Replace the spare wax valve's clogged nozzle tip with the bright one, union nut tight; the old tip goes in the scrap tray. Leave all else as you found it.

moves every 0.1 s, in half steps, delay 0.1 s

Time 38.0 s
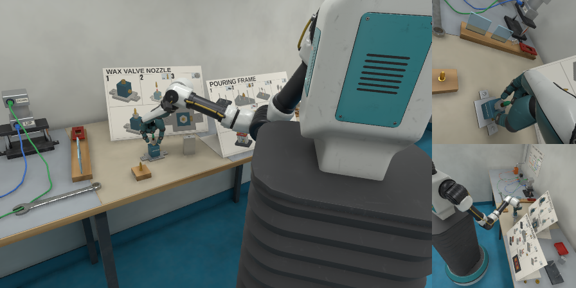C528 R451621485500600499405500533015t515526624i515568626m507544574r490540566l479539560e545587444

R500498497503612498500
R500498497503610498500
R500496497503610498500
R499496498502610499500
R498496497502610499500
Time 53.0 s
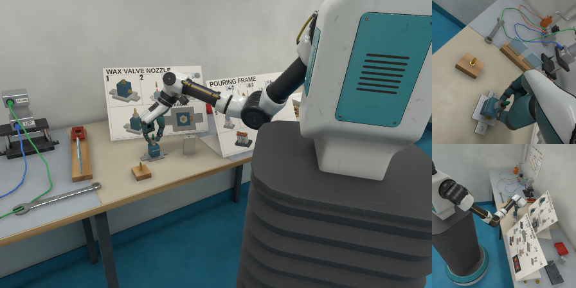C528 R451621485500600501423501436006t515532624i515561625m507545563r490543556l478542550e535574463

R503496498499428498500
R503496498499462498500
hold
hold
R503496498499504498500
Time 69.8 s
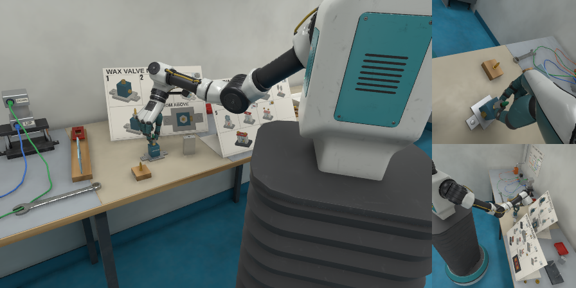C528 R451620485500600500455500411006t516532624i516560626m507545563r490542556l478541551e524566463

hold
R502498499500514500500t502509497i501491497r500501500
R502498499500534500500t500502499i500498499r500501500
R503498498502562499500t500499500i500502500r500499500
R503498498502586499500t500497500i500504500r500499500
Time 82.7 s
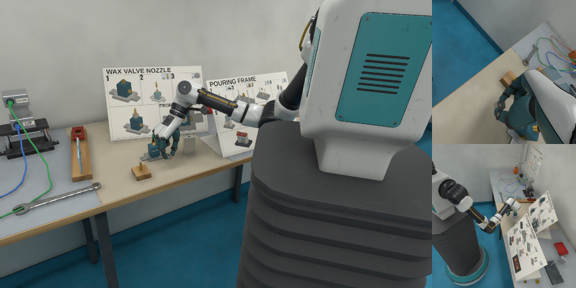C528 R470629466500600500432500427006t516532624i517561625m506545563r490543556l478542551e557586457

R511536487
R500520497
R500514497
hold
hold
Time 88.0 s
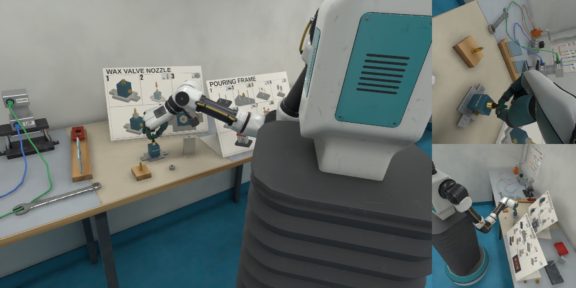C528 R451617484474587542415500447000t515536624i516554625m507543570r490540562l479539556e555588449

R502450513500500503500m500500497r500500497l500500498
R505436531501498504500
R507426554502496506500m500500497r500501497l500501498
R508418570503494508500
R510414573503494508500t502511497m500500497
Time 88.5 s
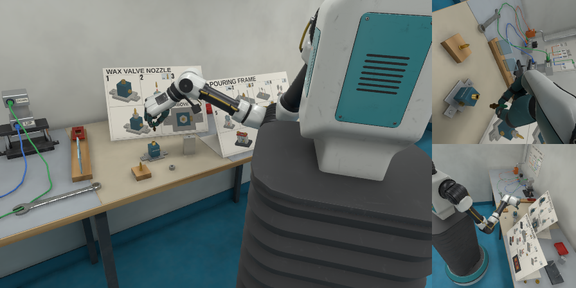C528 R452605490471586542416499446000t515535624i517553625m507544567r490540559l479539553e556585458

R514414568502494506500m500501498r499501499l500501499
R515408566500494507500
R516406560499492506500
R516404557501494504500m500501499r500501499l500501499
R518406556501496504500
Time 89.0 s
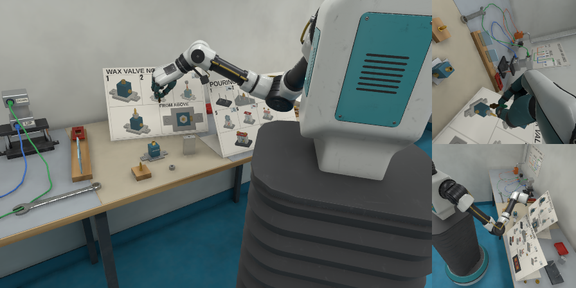C528 R455581510463583541420494440000t515536624i517553625m507545564r490542557l478541552e564563486

R518408556499498506500
R520406559499498506500
R520410562497500507500
R520412567496504508500
R520414569497506510500
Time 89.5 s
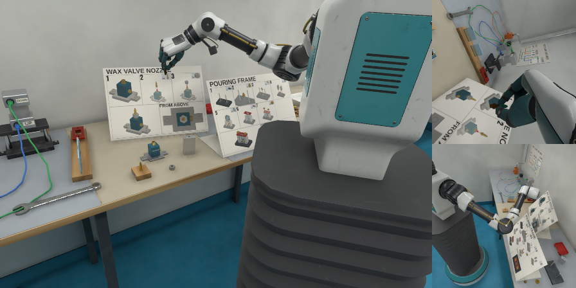C528 R460559525459582540421489440000t515536624i517553625m507545563r490542556l478542551e570542498

R518426561497506510500
R514444547499504508500
R509468526499502506500
R504484509
hold
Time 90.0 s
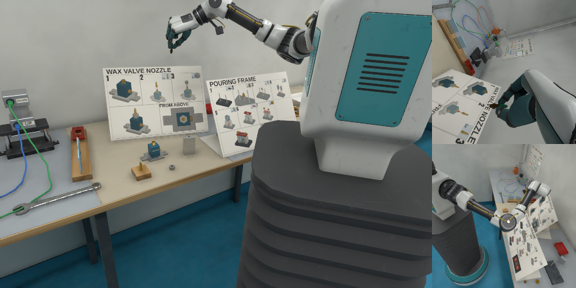C528 R463545537455580539420483443000t515536624i517553625m507545563r490542556l478542551e571534501

hold
Rt503511496i501490496r500501500
hold
hold
R499498496
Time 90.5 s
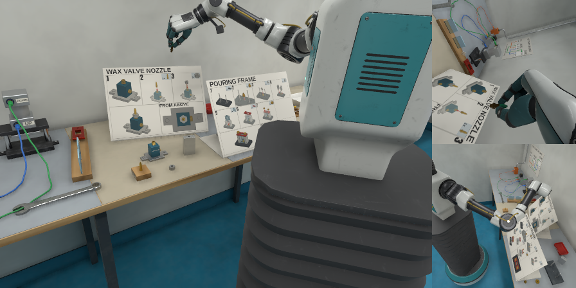C528 R463545538455580540420483443000t515536624i516554625m507545563r490543556l478542551e571534501

hold
hold
hold
hold
B498498502
B496494504
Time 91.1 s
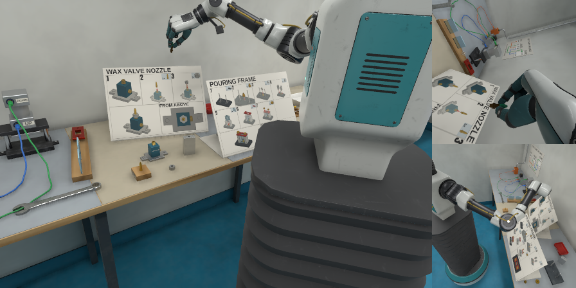C528 R463545537455580540420483443000t515536624i516553625m507545563r490543556l478542551e571534501

B494491506
B493489507
B491486510
B489483512
B487480513
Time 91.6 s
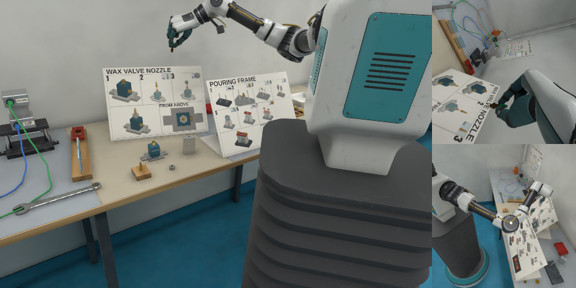C528 R464545540454580538422483440000t515536624i516553625m507545563r490543556l478542551e573534506

B485478514
B484475516
B482473518
B481471520
B480469521
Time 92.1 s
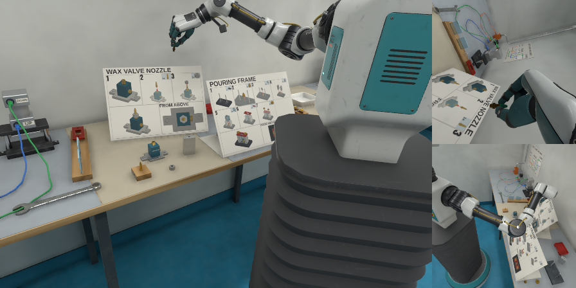C528 R465545544452580536425483436000t515536624i516553625m507545563r490543556l478542551e575534515

B480468522
B478466523
B477464524
B476463524
B476463524
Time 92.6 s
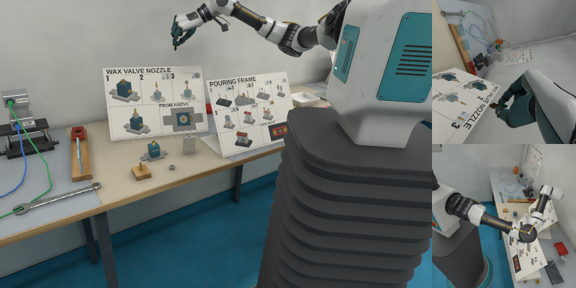C528 R466545551449580531431483430000t515536624i516553625m507545563r490543556l478542551e579534533

B476462525
B476462525
B476462526
B476462526
B476462525
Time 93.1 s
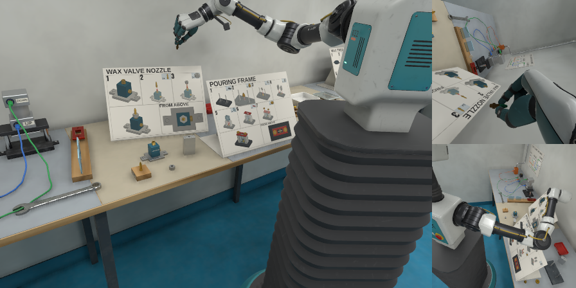C528 R467545558446580526438483424000t515536624i516553625m507545563r490543556l478542551e580534551

B476463524
B477464524
B478465523
B479467522
B479468522
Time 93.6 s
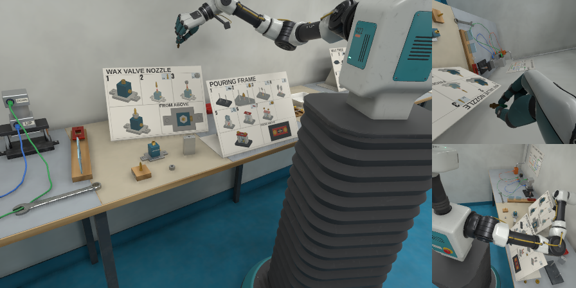C528 R467545565444580522445483419000t515536624i516553625m507545563r490543556l478542551e581534568

R500498497 B480470520
B482472519
B483474518
B484476516
B486479514
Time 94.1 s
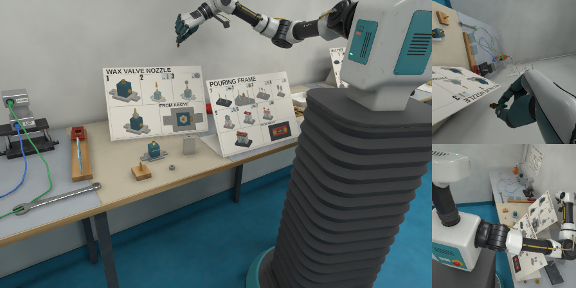C528 R467545570442580518450483415000t515536624i516553625m507545563r490543556l478542551e580534580

B488481512
B490484511
B491487509
B493490507
B495492505
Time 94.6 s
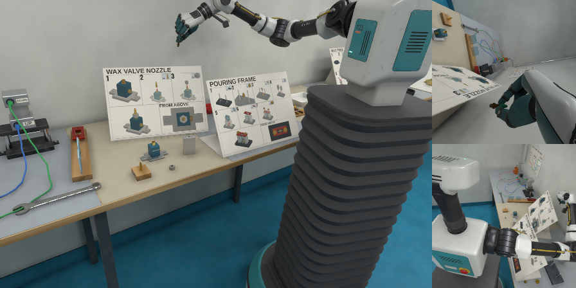C528 R466545573442580516453483413000t515536624i516553625m507545563r490543556l478542551e579534588

B497495503
hold
hold
hold
R501504509500500497500
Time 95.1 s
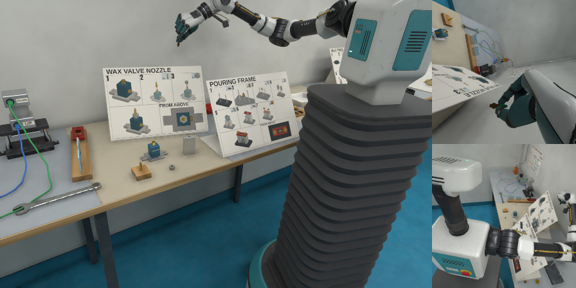C528 R466545573442580515454483413000t515536624i516553625m507545563r490543556l478542551e579534589

R504512527501498494500
R508526549501498492500
R511538564502496489500
R514550571504498488500
R515556570504498488500
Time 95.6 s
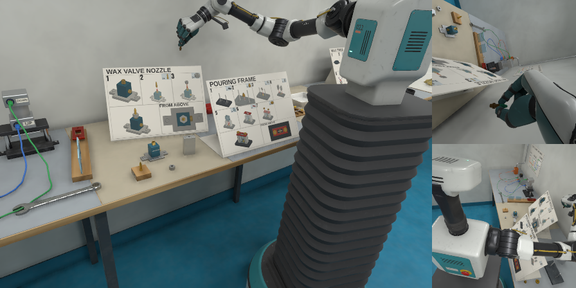C528 R467552584447583515455487412000t515536624i516554625m507545563r490543556l478542551e578534588

R516564564505502489500
R517568559506504488500
R518576553509506489500
R519578548510508490500
R525584541510506493500
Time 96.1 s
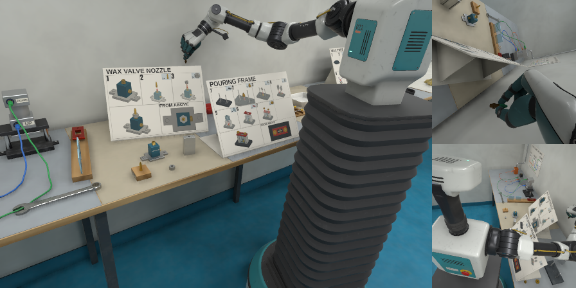C528 R472572601456587521451497413000t515536624i516554625m507545563r490543556l478542551e577538586

R531586540511504495500
R538588532511502495500
R543586526509498496500
R549584517507494495500
R555580512503492498500
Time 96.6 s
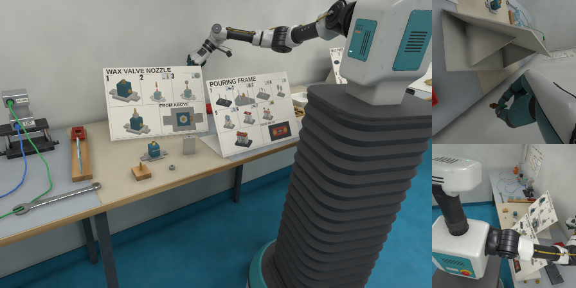C528 R481595610460587528451506413000t515536624i516554625m507545563r490543556l478542551e583541588

R562574508500490500500
R570570505498488501500
R574564501497488502500
R578556499495490503500
R569542497495492503500
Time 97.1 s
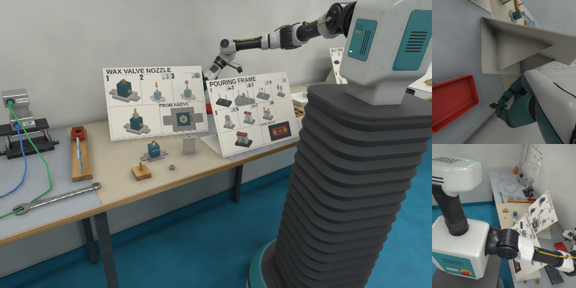C528 R497614611457587523459504409000t516536624i516554625m507545563r490543556l478542551e592537593

R559532497495494503500
R542520497
R528510498497500502500
R514502495498500501500
hold
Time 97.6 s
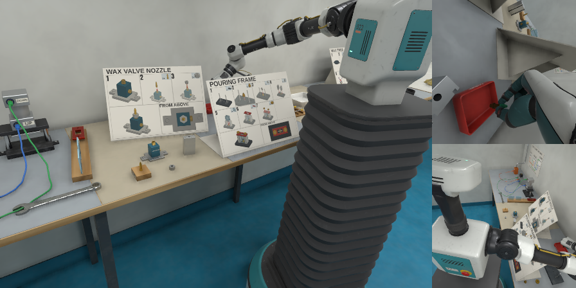C528 R507620612454587519461500408000t516536624i516554625m507545563r490543556l478542551e595532595

hold
hold
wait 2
R505494497
R505492497
hold
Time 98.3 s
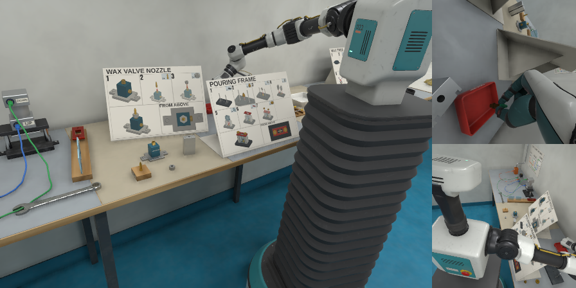C528 R507619611454587519462500408000t516536624i516554625m507545563r490543556l478542551e595531595

R502494496
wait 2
R500504497497500502500
R498516497491500504500
R498528494489500505500
R498532494491500504500
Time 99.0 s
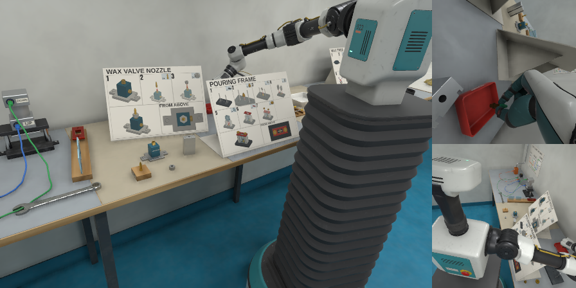C528 R506622611453587516462496408000t516536624i516554625m507545563r490543556l478542551e595539593

R499532496
R499530496
R502522496
R502514496
hold
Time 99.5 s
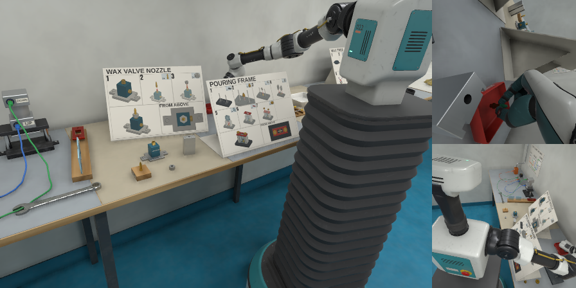C528 R506630611451586513462492408000t516536624i516554625m507545563r490543556l478542551e593548589

R502498496
hold
hold
hold
hold
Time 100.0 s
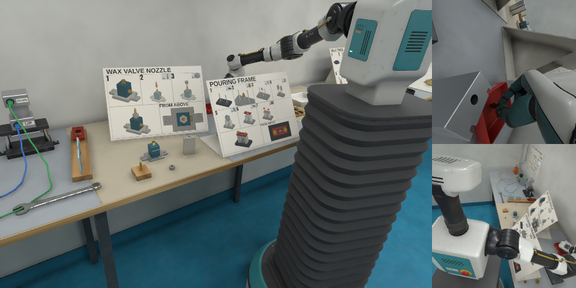C528 R506631611451586513462492408000t515536624i516554625m507545563r490543556l478542551e592549588

hold
R502494499
hold
hold
hold
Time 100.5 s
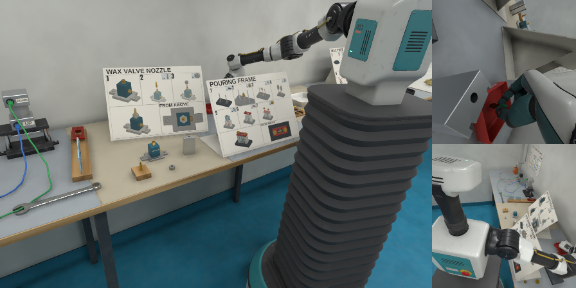C528 R506631611451586513462492408000t516536624i516554625m507545563r490543556l478542551e592549588

Rt501506499i501495499
Rt499500500i500499500
Rt500498500i500502500
Rt500496499i499504499
Rt501491500i499512499m500500502r500499502l500499501
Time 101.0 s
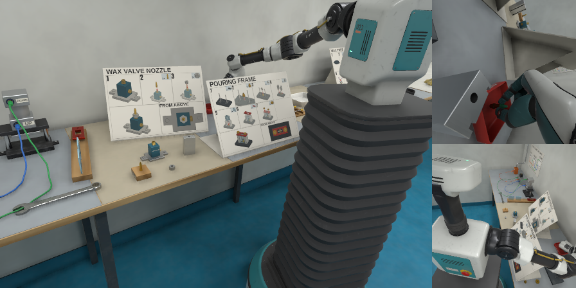C528 R506631611451586513462492408002t515533624i516556625m507545563r490543556l478542551e592549588

Rt500491500i499512499m500498507r500500504l501497503
Rt500496501i499508501m500499504r500499504l500499504
Ri500503501m500499506l500499503
R500490497m500500505r500497504l501500505
R500480497r500498504
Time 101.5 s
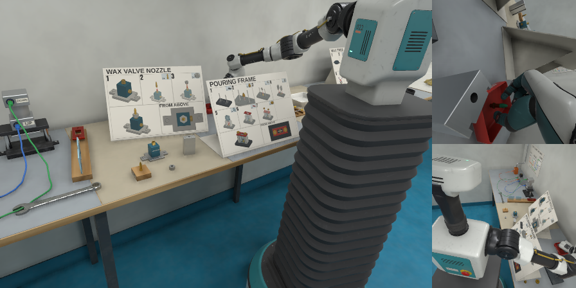C528 R506631611451586513462492408014t515527624i515567626m507544569r490542561l478540555e592549588

R498462497r500499504l501500504
R491446494502500499500m499500502r500500502l500500502
R474434494504504495500r500500502
R451428493504506492500
R434424493506510491500
